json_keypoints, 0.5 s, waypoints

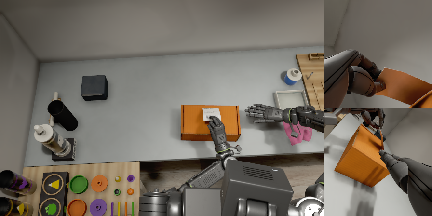R 505 -231 884, 8 27 -96, 30 91 28, 25, tips 47 87 63, 23 121 81, 4 129 85, -15 122 82, -34 103 71. L 487 -3 949, 87 39 -30, -31 -4 -95, 0, tips 12 -33 104, 19 -42 105, 5 -43 105, -8 -36 47, -18 -36 43. Base. Camera -1 148 2113, 42 6 -91, 4 -100 -5
{"right": {"points": [494.4, -262.9, 999.7, 497.8, -251.5, 878.1, 511.4, -210.4, 890.7], "thumb": [47.0, 87.1, 62.6], "index": [22.6, 120.7, 81.4], "middle": [3.9, 128.8, 85.4], "ring": [-15.1, 121.8, 81.8], "little": [-33.5, 103.3, 71.3]}, "left": {"points": [382.2, -49.4, 984.9, 483.7, -3.2, 939.5, 489.8, -2.4, 958.5], "thumb": [11.9, -33.2, 104.0], "index": [19.0, -41.6, 104.7], "middle": [4.6, -43.1, 105.2], "ring": [-8.4, -36.1, 47.1], "little": [-18.4, -35.6, 42.7]}, "base": [0.0, 0.0, 0.000]}

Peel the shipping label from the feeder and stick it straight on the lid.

{"right": {"points": [494.2, -262.9, 999.8, 497.7, -251.5, 878.3, 511.1, -210.8, 890.7], "thumb": [47.1, 86.7, 62.3], "index": [22.4, 120.8, 81.3], "middle": [3.8, 128.0, 85.6], "ring": [-15.2, 122.5, 81.1], "little": [-33.5, 103.6, 70.9]}, "left": {"points": [370.7, -49.0, 953.1, 470.8, -2.4, 905.1, 477.4, -1.4, 923.9], "thumb": [12.3, -40.4, 101.7], "index": [18.0, -37.3, 102.9], "middle": [4.5, -39.8, 103.7], "ring": [-8.5, -36.3, 47.1], "little": [-18.1, -35.6, 42.6]}, "base": [-0.1, 0.0, 0.000]}
